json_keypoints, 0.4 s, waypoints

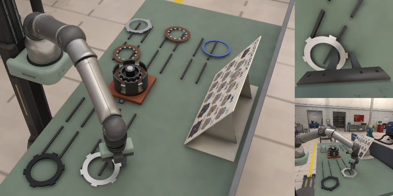R 594 -388 15, -6 5 -100, 80 60 -2, 38. Base. Camera 1011 -1057 1178, -28 63 -73, 92 39 -1
{"arm": {"points": [601.1, -393.7, 135.0, 570.9, -404.7, 15.9, 617.2, -370.3, 14.9]}, "base": [0.0, 0.0, 0.000]}

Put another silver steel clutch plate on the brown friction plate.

{"arm": {"points": [601.1, -393.7, 135.2, 579.3, -398.5, 15.9, 608.7, -376.6, 15.3]}}
